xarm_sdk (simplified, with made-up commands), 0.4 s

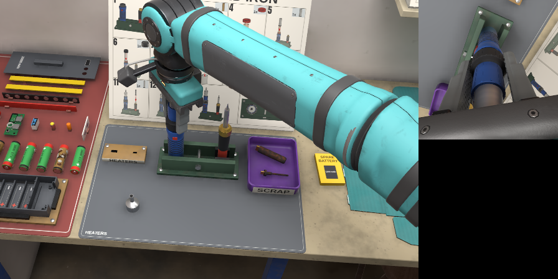R 793 30 139, 0 0 -100, 100 -7 0, 36. Camera 291 372 814, 49 -42 -77, -60 -80 5
arm.set_servo_cartesian([793.4, 30.5, 138.6, -179.9, -0.2, 85.8])
arm.set_gripper_position(282)

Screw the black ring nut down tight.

arm.set_servo_cartesian([794.1, 30.0, 140.1, -179.8, -0.3, 90.7])
arm.set_gripper_position(390)
